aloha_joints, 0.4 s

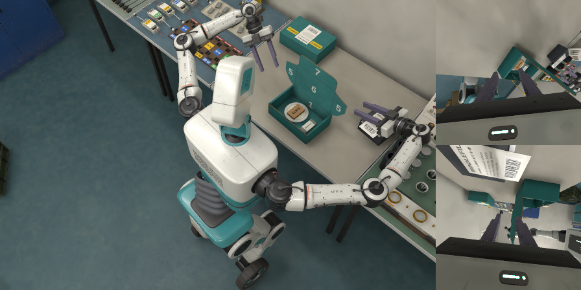R joints 87 43 -85 53 -24 81 -86, 586 -160 172, -1 94 -34, -100 -1 0, 43. L joints 103 60 -91 79 -48 92 -113, 477 262 164, -9 -61 -79, 69 -61 39, 58. Torso joints 261. Base. Camera -377 -614 1556, 27 44 -86, 77 -63 -9
[1.800, 1.049, -1.580, 1.384, -0.841, 1.614, -1.978, 0.45, 1.526, 0.747, -1.492, 0.931, -0.411, 1.419, -1.494, 0.34, 0.261, 0.000, 0.000, 0.000]

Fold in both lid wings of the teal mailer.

[1.727, 1.027, -1.574, 1.243, -0.692, 1.611, -1.858, 0.45, 1.526, 0.747, -1.492, 0.930, -0.411, 1.420, -1.495, 0.34, 0.261, 0.000, 0.000, 0.000]
